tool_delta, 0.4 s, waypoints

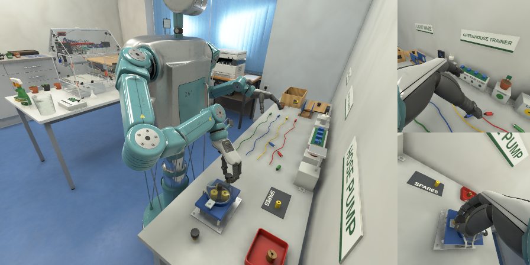R 126 463 511, 1 100 1, 49 0 -87, 20, tips 15 28 124, 25 63 125, 7 64 125. L 403 373 933, 33 63 -70, -93 11 -34, 96, tips 15 12 123, 21 -106 124, 4 -106 125. Base. Camera 575, 2 49 87, 100 -4 0

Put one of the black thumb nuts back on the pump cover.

R499499500500499513507t501497500i500505500m500505500 L500500500
